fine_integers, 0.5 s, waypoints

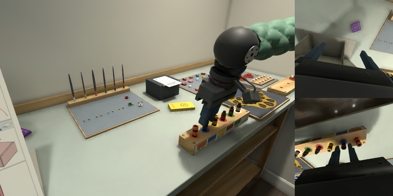R 532 -197 76, 18 0 -98, 0 100 0, 26. L 818 333 237, 0 0 -100, 0 -100 0, 110. Base. Camera 297 182 349, 73 -52 -45, -58 -81 -1
53178,-19714,7578,-14,29640,1,2584,81825,33272,23705,-31410,-4,36,11000,0,0,0

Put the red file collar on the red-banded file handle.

57635,-18988,9345,3240,29570,-546,2584,81787,33238,23744,-31406,-2,24,11000,-1,-3,1
